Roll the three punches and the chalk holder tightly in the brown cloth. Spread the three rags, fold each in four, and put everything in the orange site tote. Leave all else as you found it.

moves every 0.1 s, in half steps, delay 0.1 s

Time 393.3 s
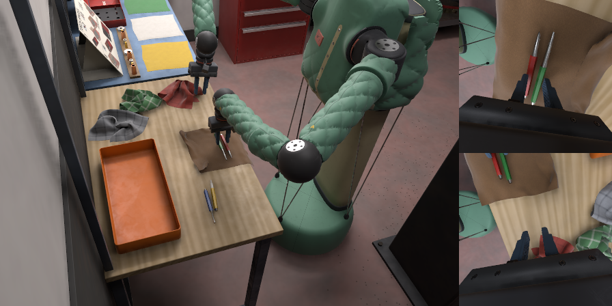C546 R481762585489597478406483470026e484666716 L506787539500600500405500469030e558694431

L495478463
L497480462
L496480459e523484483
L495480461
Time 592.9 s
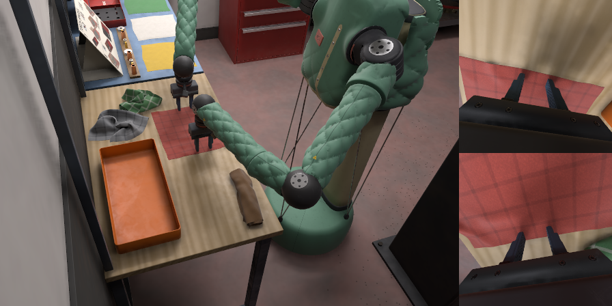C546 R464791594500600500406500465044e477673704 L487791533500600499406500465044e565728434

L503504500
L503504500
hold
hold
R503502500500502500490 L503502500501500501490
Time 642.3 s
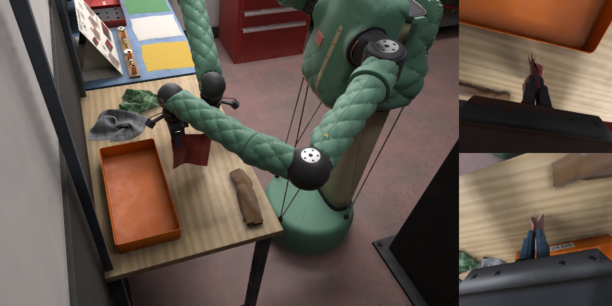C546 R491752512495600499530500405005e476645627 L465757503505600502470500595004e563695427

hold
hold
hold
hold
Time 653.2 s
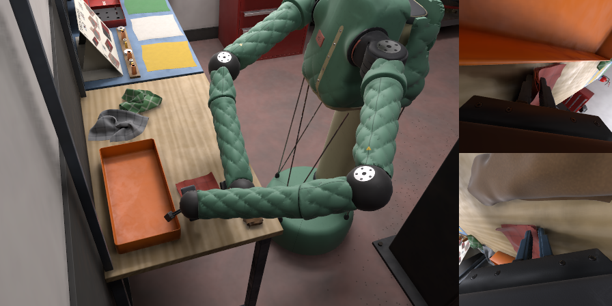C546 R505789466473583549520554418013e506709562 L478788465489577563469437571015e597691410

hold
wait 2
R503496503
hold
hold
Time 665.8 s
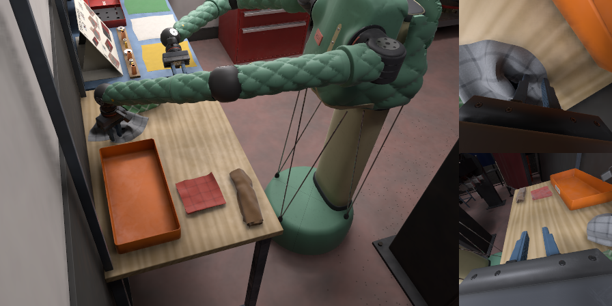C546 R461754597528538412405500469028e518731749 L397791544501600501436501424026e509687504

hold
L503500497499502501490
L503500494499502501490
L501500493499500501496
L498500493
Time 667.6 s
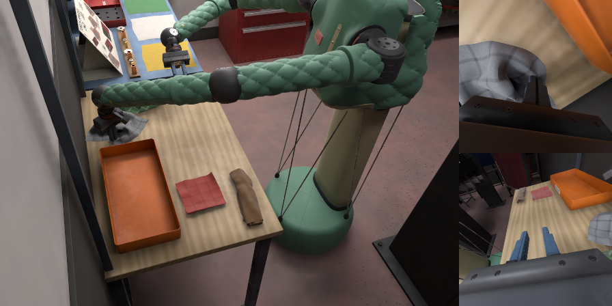C546 R461754597528538412405500469028e518731749 L395791542500600500435501424002e509689504

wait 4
L504498498
hold
L504494498499500501500
L504490498
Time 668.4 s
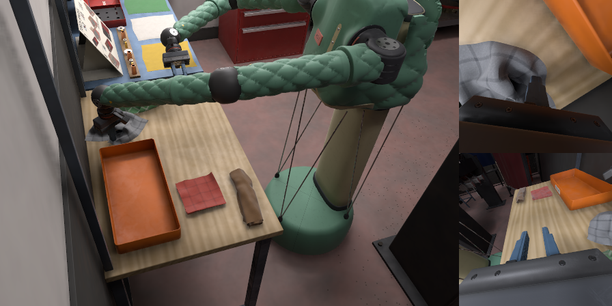C546 R461754597528538412405500469028e518731749 L395791541500600501435501424000e509689504

L504486498
L503486500
L503486500499502501500
L504490498
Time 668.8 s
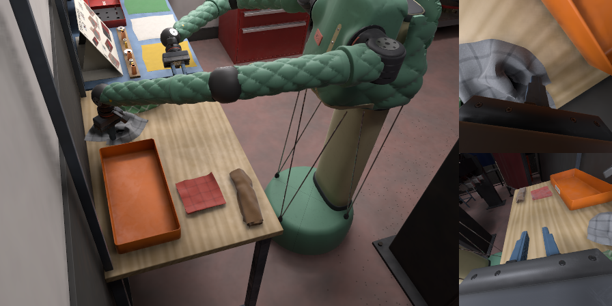C546 R461754597528538412405500469028e518731749 L395789541500600500435500424000e509687503

hold
hold
hold
L503494500500500500540
L503492497
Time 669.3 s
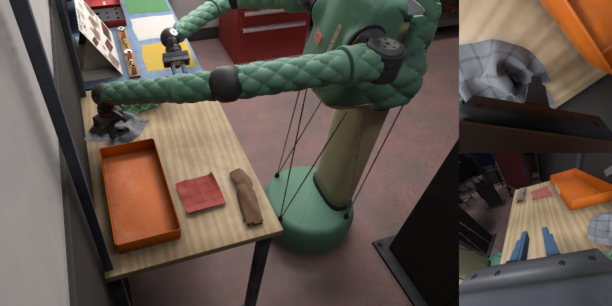C546 R461754597528538412405500469028e518731749 L395788541500600500435499424000e509687503

L503486497
L501478496500498500500
L501474496
L500472494
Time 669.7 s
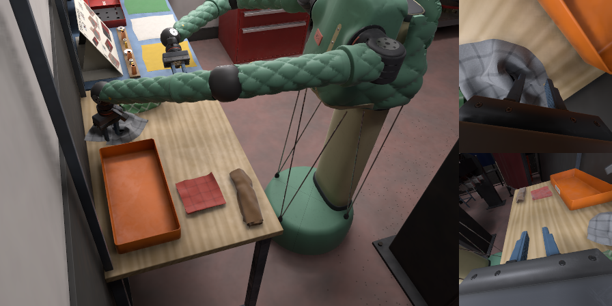C546 R461754597528538412405500469028e518731749 L395786541500600499435499424040e509686503

L500474494
L500474494
L501482496
L503490497
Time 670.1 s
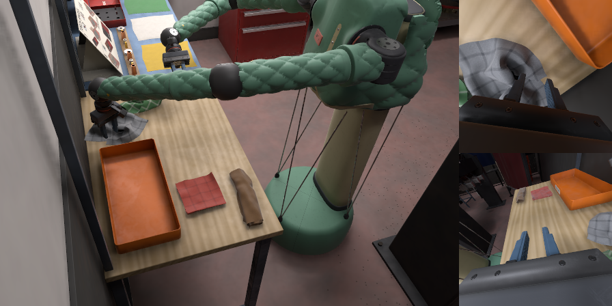C546 R461754597528538412405500469028e518731749 L394781540500600500435500424040e509683502

L504494498501500499500
hold
hold
hold
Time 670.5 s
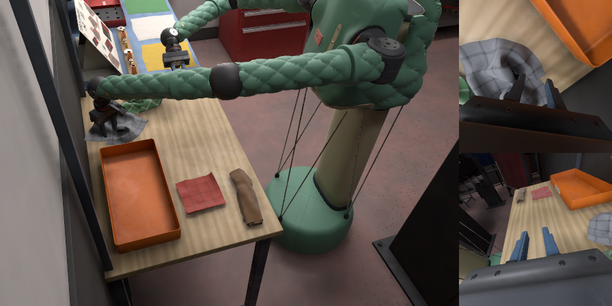C546 R461754597528538412405500469028e518731749 L394780540501600500436500424040e509683502

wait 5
L507498495
hold
hold
hold
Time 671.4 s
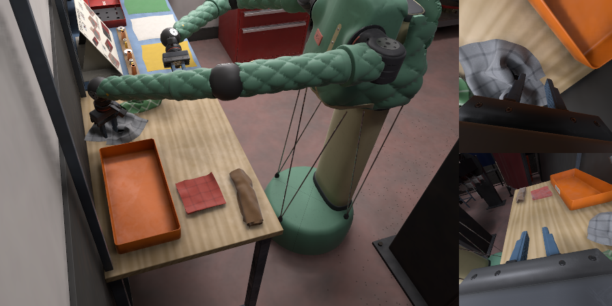C546 R461754597528538412405500469028e518731749 L394781539501600500436500424040e509683501

L504496498500502500500
L504498498500508500500e493522526
L505502497500516503500e491526525
L507504498500524503500
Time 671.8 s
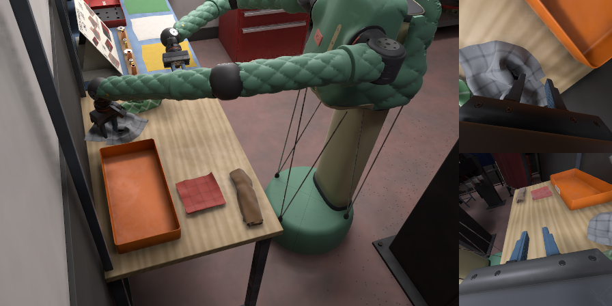C546 R461754597528538412405500469028e518731749 L394781539500600500433500426040e509683501

L510506495500530500500
L512512495500534500500
L510510495500534500500e496530523
L508508497500534500500
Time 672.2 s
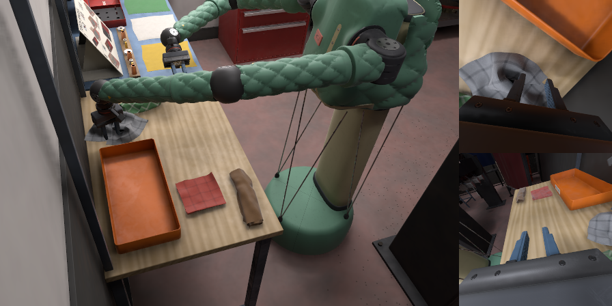C546 R461754597528538412405500469028e518731749 L396783539500600500418500443040e510684499

L510508498500536500500
L512510495500536500500
L511508494501534501500
L510508495501534501500
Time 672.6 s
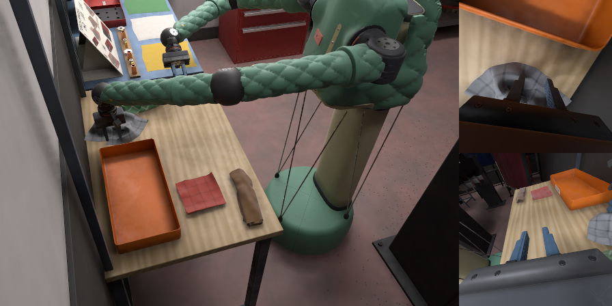C546 R461754597528538412405500469028e518731749 L397786538500600500406500465040e510685498

L510508495499532501500e495528520
L510508498499528501500e491526525
L507504498500520500500e493528526
L506502500500512500500
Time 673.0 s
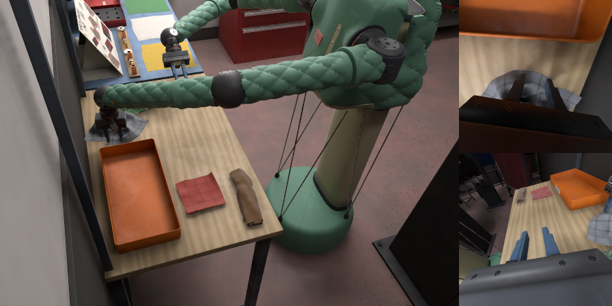C546 R461754597528538412405500469028e518730749 L398788538500600500401500486040e511686496

L504498498
hold
hold
hold
L503502500
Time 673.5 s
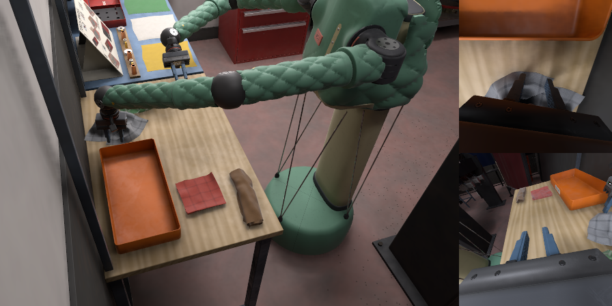C546 R461754597528538412405500469028e518730749 L398789538500600500401500490040e511687496

L503514500
L504518498
L504512498
hold
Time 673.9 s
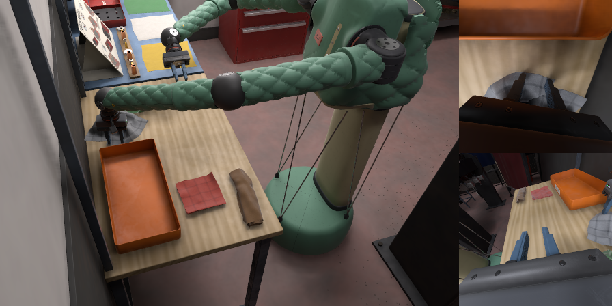C546 R461754597528538412405500469028e518730749 L398791538500600500401500490040e511689496

L503504497
hold
hold
L504502498
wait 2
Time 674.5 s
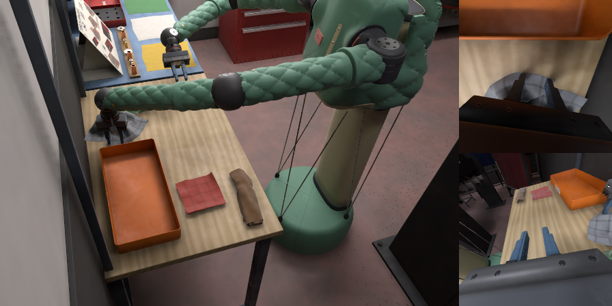C546 R461754597528538412405500469028e518731749 L398791538500600500401500490040e511689497

L504502498500500500490
L504502498500500500490
L504502498499500501490
L503500497499500501494
hold
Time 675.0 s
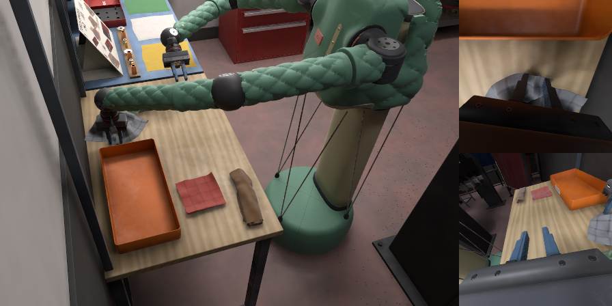C546 R461754597528538412405500469028e518731749 L398791538500600501401500490030e511689496

hold
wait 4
L504500498500500500490
L504502498500500500490
L503500497499500501490
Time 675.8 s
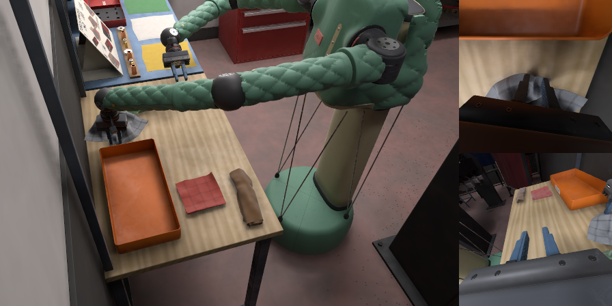C546 R461754597528538412405500469028e518731749 L398791538500600501401500490025e511689497

hold
L503500497499500501497
hold
hold
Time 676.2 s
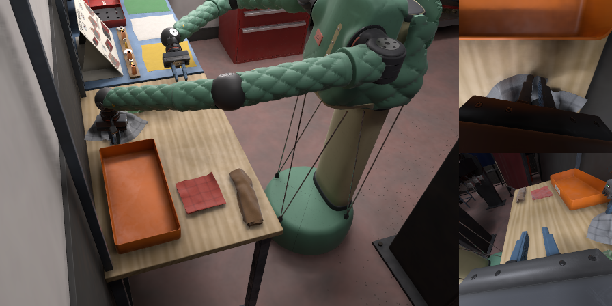C546 R461754597528538412405500469028e518731749 L398791538500600500400500490013e511689496

hold
L503502497
hold
hold
L503500497
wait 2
L504500498500500500493
L504500498500500500493
L503500497500500500493
hold
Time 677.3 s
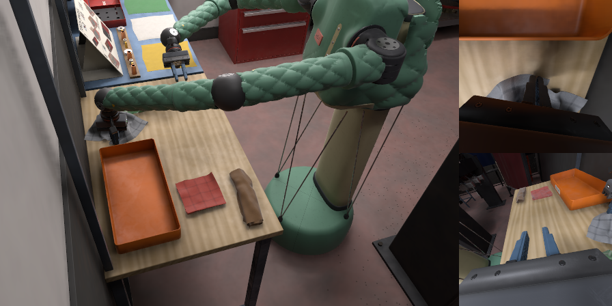C546 R461754597528538412405500469028e518731749 L398791538500600501400500490003e511689496

hold
L504502498
hold
L504500498
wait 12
L504502498
hold
hold
L503500497
hold
hold
L504502498
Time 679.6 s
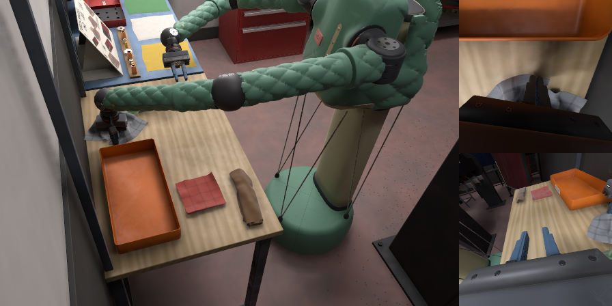C546 R461754597528538412405500469028e518731749 L398791538500600501400500490003e511690496

hold
L504500498
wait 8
L504502498
hold
L504500498
hold
hold
hold
hold
hold
L504502498
hold
L504500498
hold
hold
hold
hold
hold
hold
L504492498
L504486501499498501500
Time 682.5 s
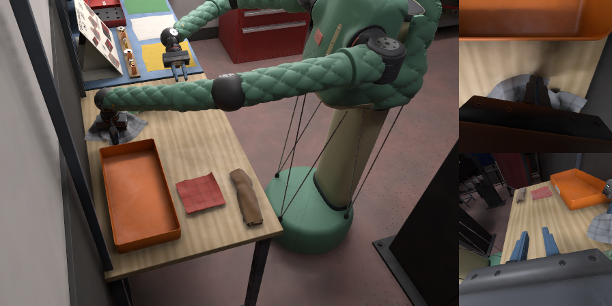C546 R461754597528538412405500469028e518731749 L398791538500600501400500490003e511690496

L506470503499496501500
L507452504
L509440502500496500500
L512438505500496500500e495480512
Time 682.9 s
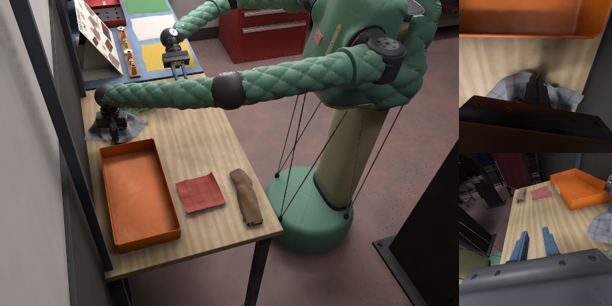C546 R461754597528538412405500469028e518730749 L399786538499600500401499489003e511686494

L513434506500496500500e498472511
L518436510500496500500
L519440512500496500500
L522438512500496500500
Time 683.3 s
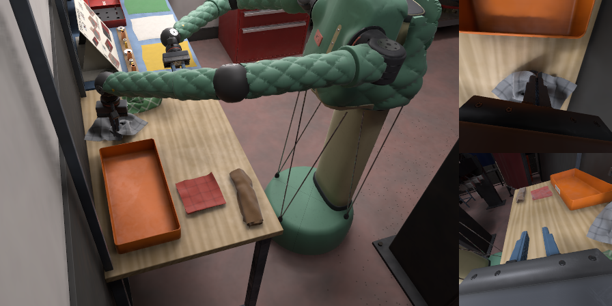C546 R461754597528538412405500469028e518731749 L401774540499600500401499486003e513676491

L523440510e497480506
L523440510500496500500e498474509
L522440512
L522442512500496500500
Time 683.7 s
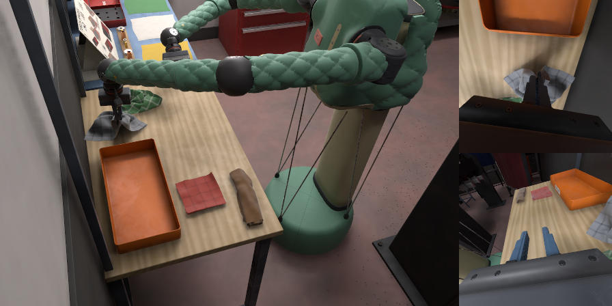C546 R461754597528538412405500469028e518730749 L405761543499600500401499483003e515667488

L522440512
L523436510501496499500e500476508
L525440511
L526440510500498500500
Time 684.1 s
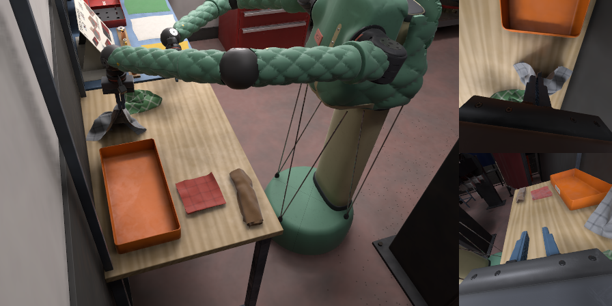C546 R461754597528538412405500469028e518731749 L409750545499600500402499481003e517659485

L533444508500498500500
L537446506500496500500e507476498
L541450505
L541450505500498500500
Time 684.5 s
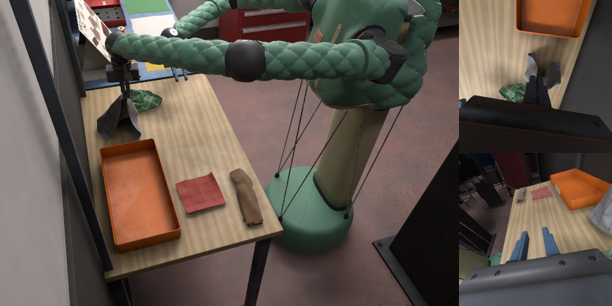C546 R461754597528538412405500469028e518731749 L415738547499600500402499479003e521650482

L543450503
L543450503501496499500e510478495
L544452505
L544448505500496500500
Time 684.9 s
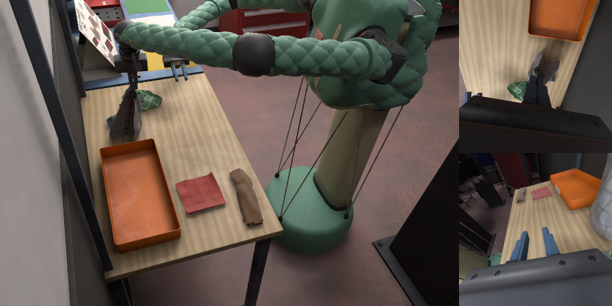C546 R461754597528538412405500469028e518731749 L423729549499600500403499477003e526643477

L543450503
L543450503500498500500e510478498
L543450503
L541452505500498500500
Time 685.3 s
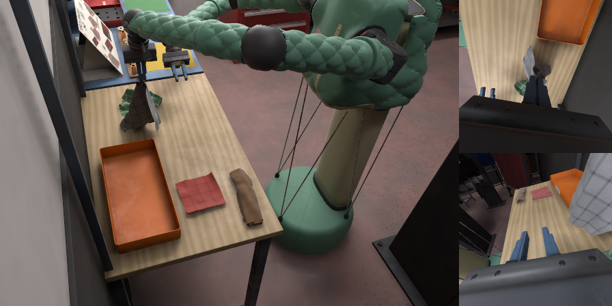C546 R461754597528538412405500469028e518731749 L432719550499600500403499475003e531635473

L529470504
L511486499501498499500
hold
hold
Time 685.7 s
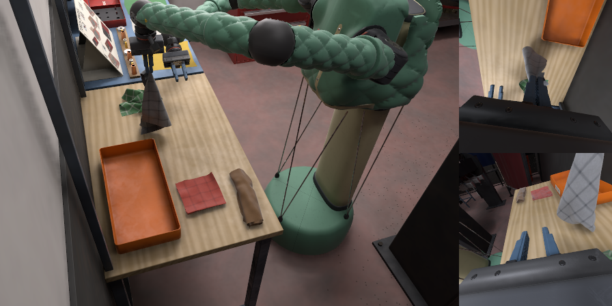C546 R461754597528538412405500469028e518731749 L437713551499600500403499474003e534631471

hold
L506496500
hold
L506496500
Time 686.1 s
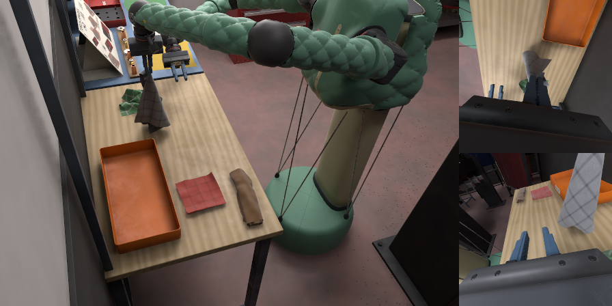C546 R461754597528538412405500469028e518731749 L437713551500600500404500474003e534631471

hold
hold
hold
hold
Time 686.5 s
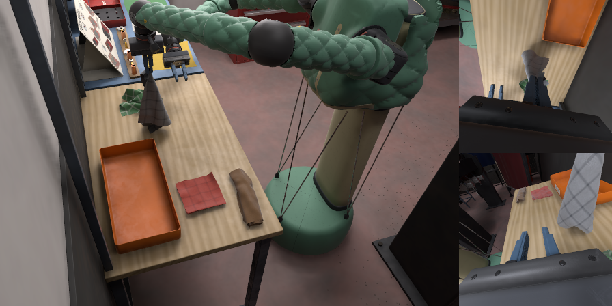C546 R461754597528538412405500469028e518731749 L437713551500600500404500474003e534631471

hold
L521478500
L540462501500498500500e508482500
L551458497
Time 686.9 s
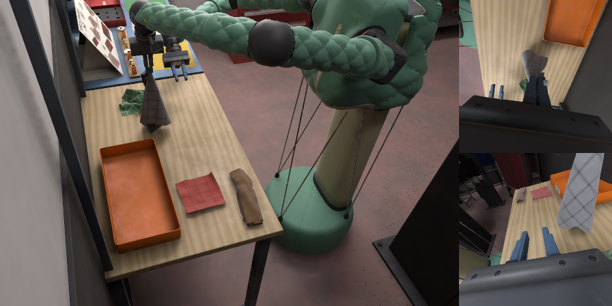C546 R461754597528538412405500469028e518731749 L438712551500600500404500474003e535630471

L556468494500498500500
L559480488500498500500
L560482484e522490479
L560484484
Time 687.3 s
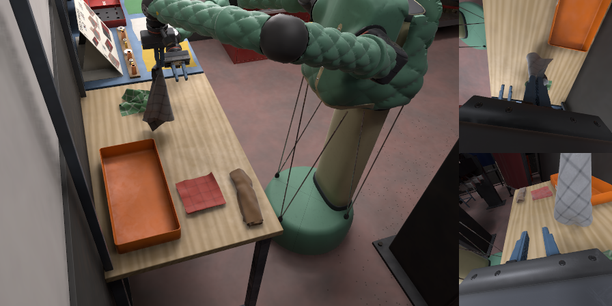C546 R461754597528538412405500469028e518731749 L449705550499600500404499472003e542625465

L562482485500498500500
L562484485
L562482485e524492479
L562484485e524492479
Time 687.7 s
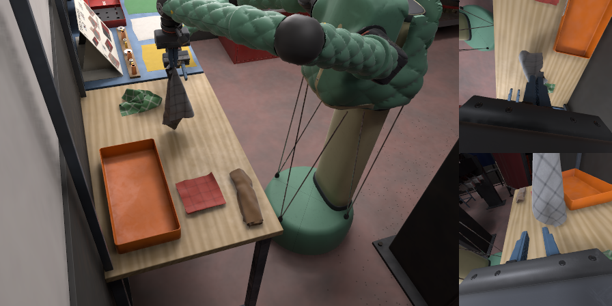C546 R461754597528538412405500469028e518731749 L461703547499600500404499471003e550621458

L562482485501498499500e524494479
L562484485e526496477
L562484485
L557484484499498499500
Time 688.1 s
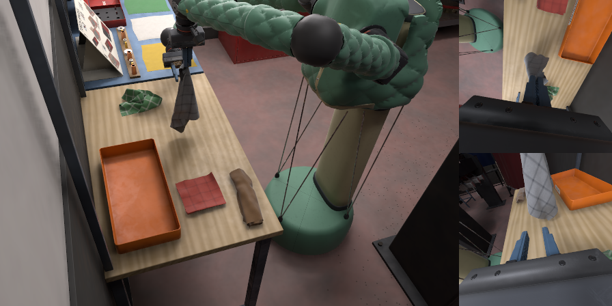C546 R461754597528538412405500469028e518731749 L473700544499600500405499470003e558617452

L552486487
L538488491
L524492494
L512496495
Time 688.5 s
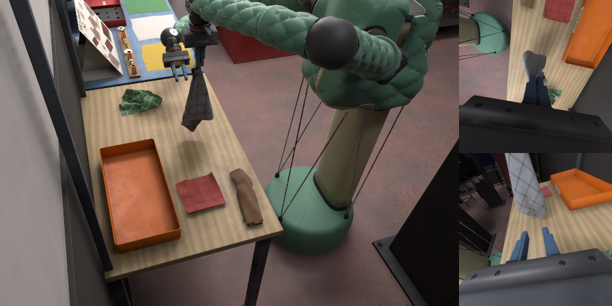C546 R461754597528538412405500469028e518731749 L483697542500600499405499469003e565616448

hold
hold
hold
hold
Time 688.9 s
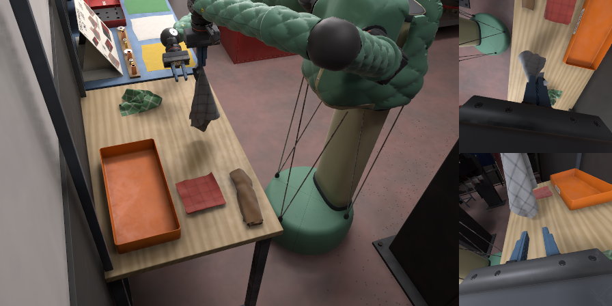C546 R461754597528538412405500469028e518731749 L484697541500600499405500469003e565616447

hold
hold
hold
hold
